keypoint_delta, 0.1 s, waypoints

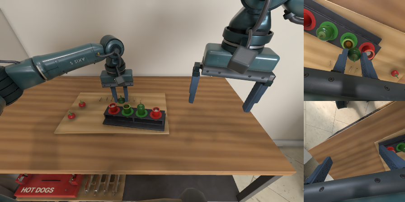R 154 207 244, 0 100 0, -97 0 25, 110. L -125 360 439, 0 100 -1, -99 0 -11, 30. Base. Camera 481, 0 65 76, 100 0 0

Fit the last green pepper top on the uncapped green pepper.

R499500501 L512502495503500501494500500 B500499500
